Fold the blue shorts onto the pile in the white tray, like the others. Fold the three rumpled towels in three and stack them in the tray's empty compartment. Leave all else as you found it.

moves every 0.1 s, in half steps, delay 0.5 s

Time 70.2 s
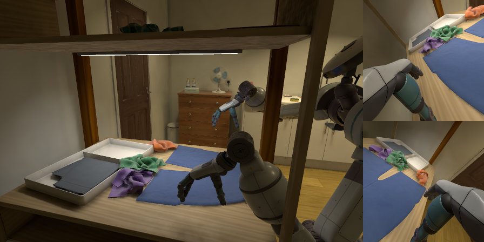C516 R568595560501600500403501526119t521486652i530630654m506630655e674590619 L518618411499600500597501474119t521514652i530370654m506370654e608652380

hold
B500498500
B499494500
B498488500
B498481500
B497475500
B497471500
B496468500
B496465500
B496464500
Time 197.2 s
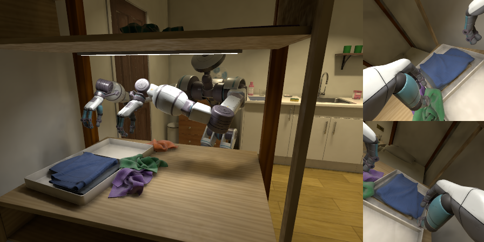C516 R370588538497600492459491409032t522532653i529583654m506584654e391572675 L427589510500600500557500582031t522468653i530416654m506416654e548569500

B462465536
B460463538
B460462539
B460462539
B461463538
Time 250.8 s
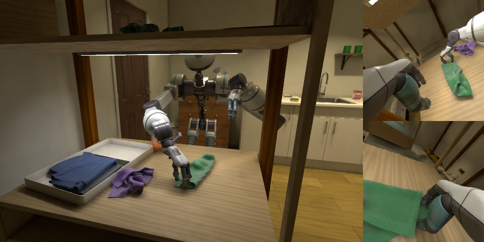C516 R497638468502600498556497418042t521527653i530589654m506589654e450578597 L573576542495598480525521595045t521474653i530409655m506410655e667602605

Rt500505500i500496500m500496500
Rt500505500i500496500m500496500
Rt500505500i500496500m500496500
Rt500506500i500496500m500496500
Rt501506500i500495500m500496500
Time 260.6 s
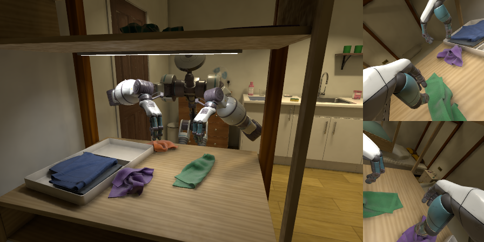C516 R465585486502599490537490408066t521515654i530601654m506601655e386557603 L521597503496600492547509588020t521462653i530422654m506422655e619610578

R489512502504506502500 L479536468501532499500
R489510502503506500500 L476534468501532499500
R489512502503504500500 L477534467501532499500
R489512502503504500500 L477534467501532499500
R490512501504506502500 L477534467501532499500
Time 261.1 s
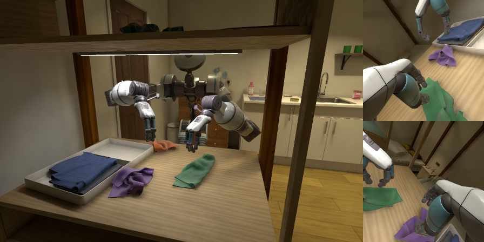C516 R458588489502600493531493405066t521515654i530601654m506601655e381559608 L513605493496600494566507575020t521462653i530422655m506422655e612610575

R489512502504506502500 L479534468500530497500
R489512502501506501500 L479534468500530497500
R489512502501506501500 L477536467501532499500
R490512504503506500500 L476534468501532499500
R489512502503506500500 L477534467500532497500
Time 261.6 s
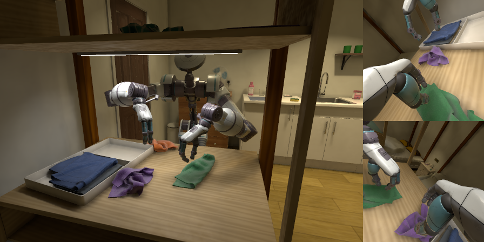C516 R455591490502600496526496404066t521515654i530601654m506601655e381559608 L507614485497600497585504552020t521462653i530422655m506422655e605609571

R489512502503506500500 L477534467500532497500
R489510502503506500500 L477532469501530499500
Re499494501 L485520481501518499500
R497502500
hold
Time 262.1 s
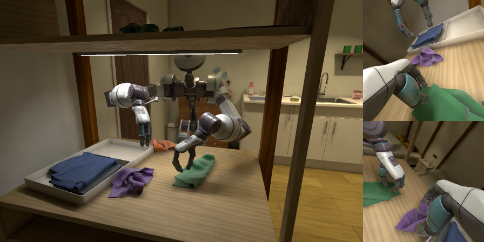C516 R452594491501600498521498402066t521515654i530601654m506601655e380560609 L502623476499600499597502526020t521462653i530422655m506422655e593605566

hold
hold
hold
L499512499
L501522499
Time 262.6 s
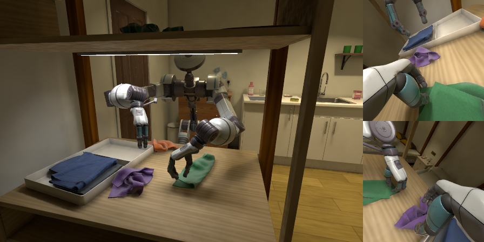C516 R451596491501600500518500402066t521515654i530601654m506601655e380560609 L498629471500600500600500509020t521462653i530422655m506422655e582599561

L501528499499500499500
L500526497
L499518499
hold
hold
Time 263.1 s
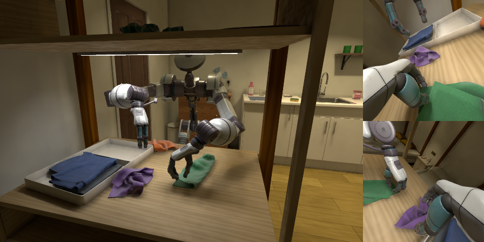C516 R451596491500600500518500402066t521515654i530601654m506601655e380560609 L498630471500600500600500509020t521462653i530422655m506422655e582600562

hold
hold
L500504500
hold
hold
L500502500
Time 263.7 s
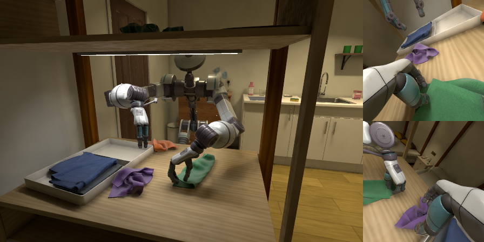C516 R451596491500600500518500402066t521515654i530601654m506601655e380560609 L498634471501600500600500509020t521462653i530422655m506422655e581602562

L500504500
hold
L500504500t500500499
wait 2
L499504499
Lt501500500
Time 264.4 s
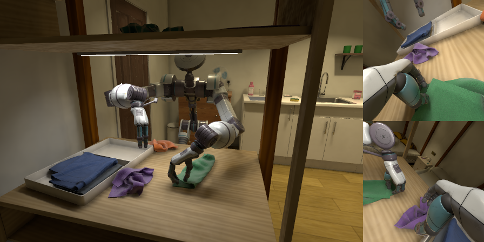C516 R451596491500600500518500402066t521515654i530601654m506601655e380560609 L498635471501600500600499509020t521462653i530422655m506422655e581602562

L500504500
hold
Lt500500501
hold
Lt500503501i500497500m500498500
Lt500507501i500493500m500494500
Lt501512500i500491500m500491500
Lt501517500i500489500m500489500
Lt501520499i500489500m500487500
Lt500521499i500489500m500488500
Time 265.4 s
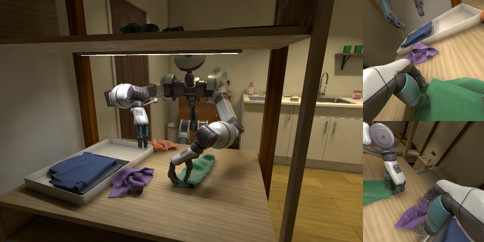C516 R451596491500600500518500402066t521515654i530601654m506601655e380560609 L498635471501600500600499509020t521462653i530422655m506422655e581602562

Lt500521498i500489500m500489500
L500504500t500520498i500489500m500490500
Lt500518498i500489500m500490500
L500504500t500516499i500490500m500490500
Lt500513499i500490500m500489500
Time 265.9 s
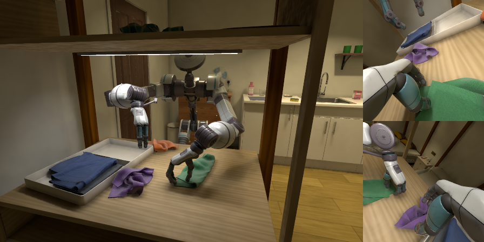C516 R451596491500600500518500402066t521515654i530601654m506601655e380560609 L498635471501600500600499509047t522477653i530409655m506409654e581602562

Lt501510499i500489500m500489500
L500502500t501509500i500489500m500489500
Lt500509499m500489500
L500504500i500493500m500491500
Lt500501499
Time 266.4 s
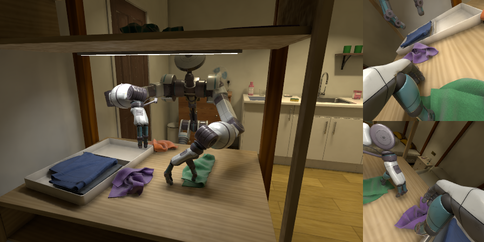C516 R451596491500600500518500402066t521515654i530601654m506601655e380560609 L498636471501600500600499509097t522508651i530390655m506390655e581602563

Lt500498500
Lt500496501m500498500
L500504500t500494502
Lt500492503
Lt500491503
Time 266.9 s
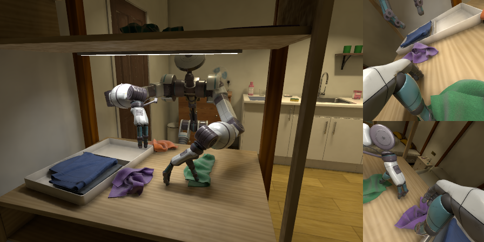C516 R451596491500600500518500402066t521515654i530601654m506601655e380560609 L498636471501600500600499509119t522520650i530375655m506374655e581602563

Lt500490503
L499506499t500490502m501499499
Lt501491502
L499504499t501492502
Lt501492501m500501500
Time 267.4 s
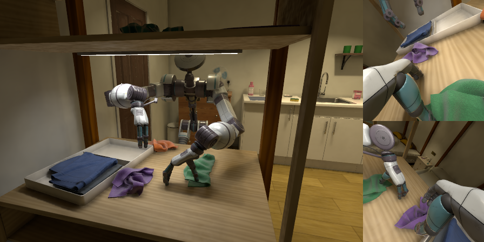C516 R451596491500600500518500402066t521515654i530601654m506601655e380560609 L498636471501600499600499509119t522516651i530373654m506372655e581602563

Lt501494501
Lt500497500
Lt500498500
hold
hold
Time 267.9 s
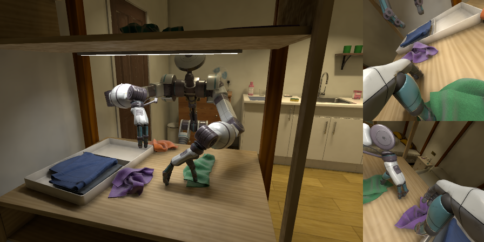C516 R451596491500600500518500402066t521515654i530601654m506601655e380560609 L499636470502600500600498509116t522509653i530373654m506371654e581602562

hold
hold
hold
hold
hold
hold
hold
Lt501498500
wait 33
L500482500500498503500
L500464503501496504500
L501454501500496506500
L504454504500494503500t499503501
L511454512500486503500t499504501
L517460522501478501500t499504500
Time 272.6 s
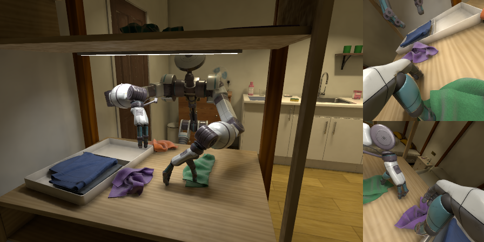C516 R451596491500600500518500402066t521515654i530601654m506601655e380560609 L499636470502600500600498509114t522507652i530373654m506372654e581602562

L523466531501472501500
L526468534500468500500
L526468534500468500500
L526468534500468500500
L526466534500468500500
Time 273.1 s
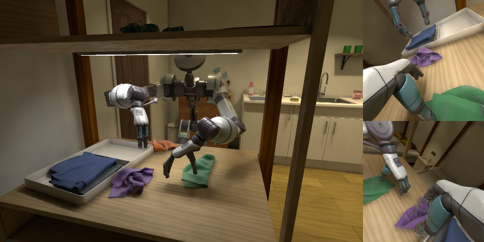C516 R450596491501600500518500402066t521515654i530601654m506601655e380560609 L500624472499600500598501518117t521510653i530373654m506372654e587602563

L527468535500468500500
L525466536501466501500
L527468535503466500500e539500513
L524468535501468499500
L526466534500468500500
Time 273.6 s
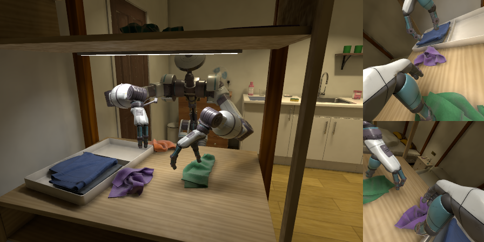C516 R451596491501600500518500402066t521515654i530601654m506601655e380560609 L506616480499600499591501542118t521511653i530373654m506372654e599606568

L524468535500468500500
L527468535501468499500
L528468534501468499500
L534470531501468499500
L551480523501468499500
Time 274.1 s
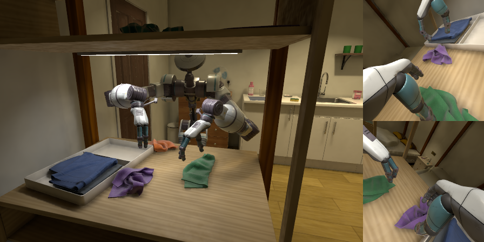C516 R451596491501600500518500402066t521515654i530601654m506601655e380560609 L513607490499600499572502570118t521511653i530373654m506372654e611607572

L570488514501470499500
L582494509500470500500
L583492511500470500500
L583494511501470499500
L576492509501472499500
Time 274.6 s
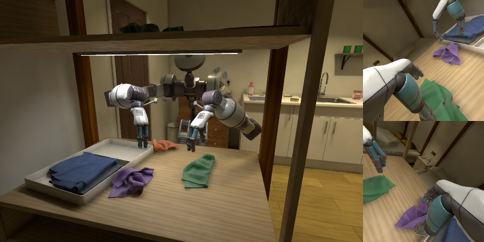C516 R451596491501600500518500402066t521515654i530601654m506601655e380560609 L521599499499600499548502588118t521511653i530373654m506372654e617607575

L546496506501482499500e529490514
hold
hold
hold
hold
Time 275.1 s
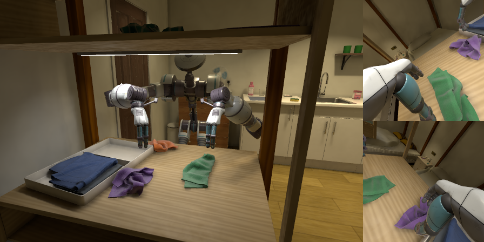C516 R451596491501600500518500402066t521515654i530601654m506601655e380560609 L542597502499600499522502598118t521511653i530373654m506372654e630606582

hold
R526510490501490501500t500507500i500496500m500496500
R550518478501482501500i500495500m500495500
R563526471500476500500t500506500i500495500m500495500
R562524470499476501500t500501500i500499500m500499500
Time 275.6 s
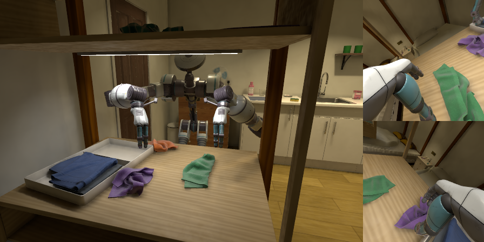C516 R450596491501600500518500402066t521515654i530601654m506601655e380560609 L546596502499600499517501599118t521511653i530373654m506372654e631605582

R561522471499476501500t500507499i500496500m500498499e541508465
R562520473499478499500t500500499i500499500m500498500e541508468
R561520474499478499500t500503500i500498500m500498500e544512468
R561524474500478500500t500498500e547514468
R562524473500476500500m500499500e551514467
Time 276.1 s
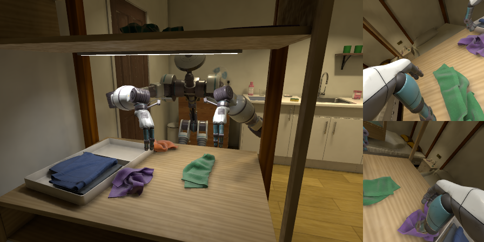C516 R460600487500600500531500405054t522521654i530596654m506596655e387563602 L546596502500600499517501599118t521511653i530373654m506372654e631605582

R562526473500476500500e552516468
R561522471499478501500e557512467
R559522473499478501500e558512468
R558526474499478499500e556516473
R555538477499478499500e556518473
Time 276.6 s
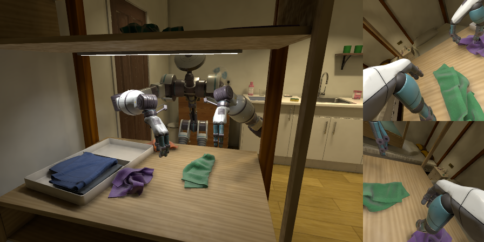C516 R475605480500600500548500412050t522524653i530594654m506594654e397565595 L546596503500600499517501599118t521511653i530373654m506372654e631605583

R552544479500478500500
R550544481500478500500
R552544479500478500500
R552544479497478500500
R552546479497478500500
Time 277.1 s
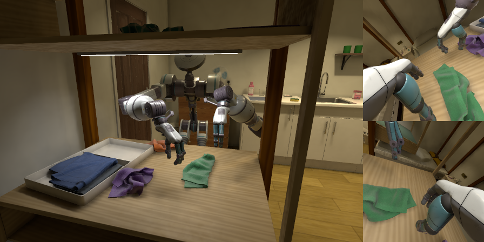C516 R492613473500600500567500425051t522523653i530594654m506594654e415569585 L546596503500600499517501599118t521511653i530373654m506372654e631605582

R545542481500480500500
R529526487500486500500
hold
R499500501
hold
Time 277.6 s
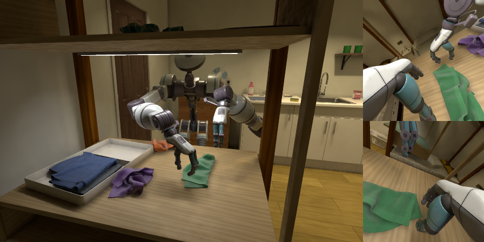C516 R505625467500600500581500441051t522523653i530594654m506594654e433575579 L546596502500600499517501599118t521511653i530373654m506372654e631605582

R500502500
R503512500497500503500
R506524500493498507500
R507530502491498508500
R506528503491498508500e491506502
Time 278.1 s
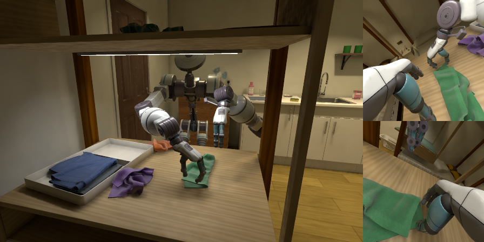C516 R510629465500600500585500448051t522523653i530594654m506594654e440576578 L546596502500600499517501599118t521511653i530373654m506372654e631605582

R503518503
hold
hold
hold
R501502499
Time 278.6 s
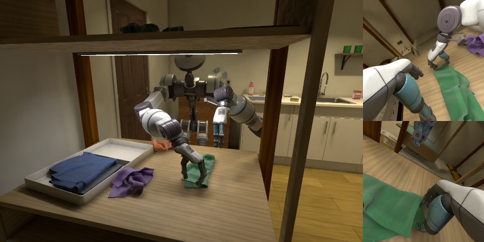C516 R512634465495600495586502449051t522523653i530594654m506594654e439578578 L546596502500600499517501599118t521511653i530373654m506372654e631605582

R501504499
R500506500
R499508499
R499508499
R500508500
hold
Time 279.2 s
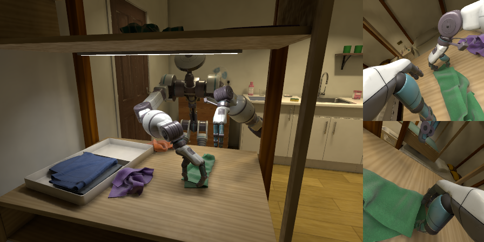C516 R512636465494600493586502449051t522523653i530594654m506594654e438578578 L546596502500600499517501599118t521511653i530373654m506372654e631605582

R499506499
R499508499
hold
Ri499501501
hold
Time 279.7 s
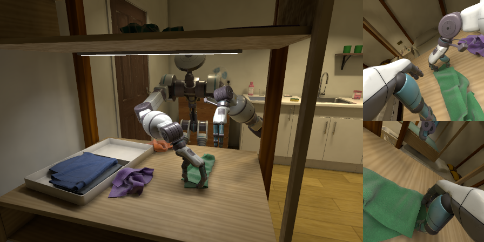C516 R512637465494600493586501449050t522523653i530593654m506594654e439579579 L546596503500600499517501599118t521511653i530373654m506372654e631605582

hold
hold
Ri500502500
hold
R497508500500500500500
R497510500499500499500
R497510500499500499500i500502500
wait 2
Rt500499500
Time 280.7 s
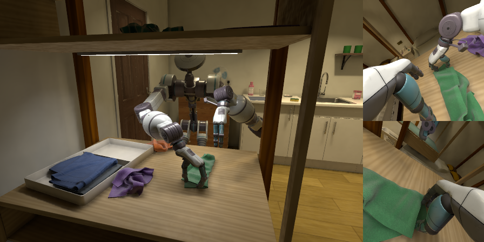C516 R512637465495600493586501449050t522523653i530593655m506594654e439579579 L546596503500600499517501599118t521511653i530373654m506372654e631605582

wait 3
Rt500499501
R499510499500500500500
R499510499499500499500
R499510499499500499500
hold
Rt499500500i500502501
hold
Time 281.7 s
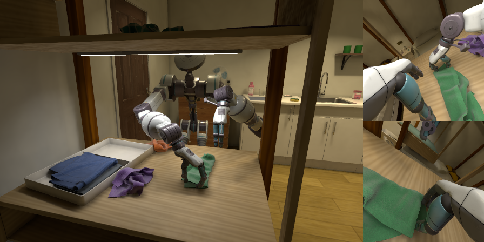C516 R511637465497600492586499449051t521522653i530594654m506594654e437581579 L546596503500600499517501599118t521511653i530373654m506372654e631605582

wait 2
Rt500504500i500496500m500497500
Rt500506500i500494500m500495500
Ri500493499m500495500
Rt500506499i500493499m500495500
R499512501t500506499i500493499m500495500
Ri500495500m500495500
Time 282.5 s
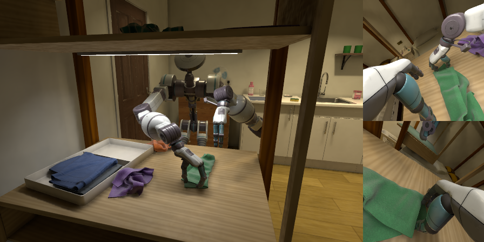C516 R511637465498600491586497449050t521522654i530593655m506593654e437581580 L546596503500600499517501599118t521511653i530373654m506372654e631605582

Rt500504500i500496500m500495500
Rt500503500i500496500m500495500
Rt500504500i500495500m500495500
Rt500504500i500495500m500495500
Rt501504500i500499500m500495500
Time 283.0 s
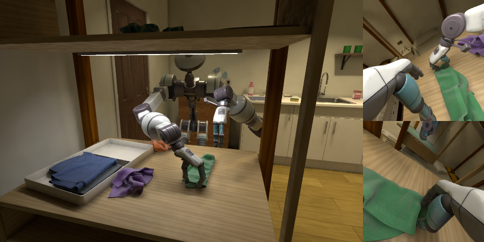C516 R512637465498600491586497449036t521529653i530586654m506585654e437581580 L546596503500600499517501599118t521511653i530373654m506372654e631605582

R497510500t501504500m500495500
Rt500504500m500495500
Rt500504500m500495500
Rt500505500m500495500
Rt500505500m500495500
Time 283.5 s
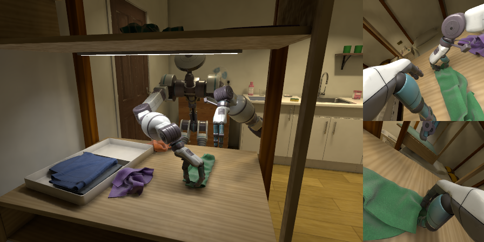C516 R512637465498600491586497449026t521534653i530584655m506578654e436581580 L546596503500600499517501599118t521511653i530373654m506372654e631605582

Rt500505500m500495500
Rt500505500m500494500
Rt500505500m500494500
Rt500506500m500494500
Rt500506500
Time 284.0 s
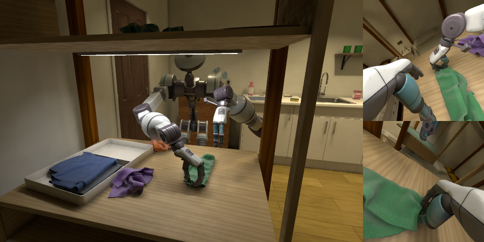C516 R512637465498600491586497449017t521539653i530584655m506570655e436581580 L546596503500600499517501599118t521511653i530373654m506372654e631605582

Rt500506499
Rt500507499m500498499
Rt500507499
hold
Rt501507498i500495499m500496498
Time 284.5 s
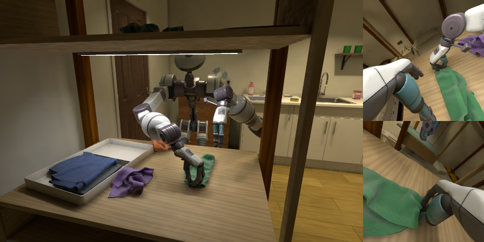C516 R512637465498600491586497449007t521546654i530584655m506562656e436581580 L546596503500600499517501599118t521511653i530373654m506372654e631605582

Rt502519493i500487497m501492496
Rt503528487i500480494m501490494
Rt503528486i500480494m501490494
R500510500
hold
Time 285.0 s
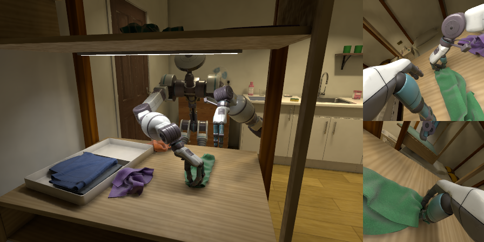C516 R512637465498600491586497449001t521551654i530584655m506561655e436581580 L546596503500600499517501599118t521511653i530373654m506372654e631605582

hold
R499510501m501497498
hold
hold
hold
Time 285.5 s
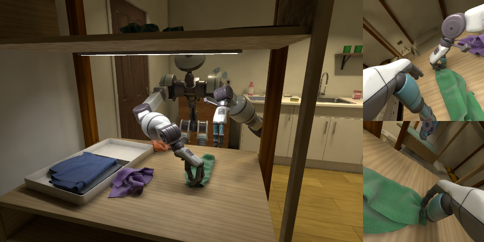C516 R512637465498600491586497449000t523559651i530579654m506553651e436581580 L546596503500600499517501599118t521511653i530373654m506372654e631605582

hold
hold
hold
R500512500
hold
R499510501
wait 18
R500496500
R501488501
R501482501
R501478504
R501472504
R501472501
